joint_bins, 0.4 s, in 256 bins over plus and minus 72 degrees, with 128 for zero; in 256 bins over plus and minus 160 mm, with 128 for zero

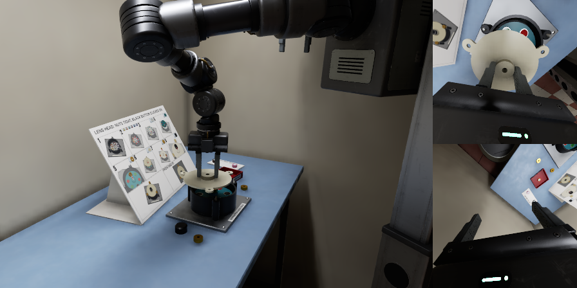R joints 147 -4 -133 104 -30 45 -159, 456 -22 488, 0 0 -100, 0 100 0, 110. L joints 70 72 -106 129 -65 -26 -71, 293 418 133, 0 0 -100, -53 -85 0, 39. Torso joints 926. Base. Camera -454 808 479, 84 -47 -29, -48 -88 2

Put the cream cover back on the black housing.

128 128 128 128 128 128 128 255 124 119 128 124 129 125 132 3 128 128 128 128
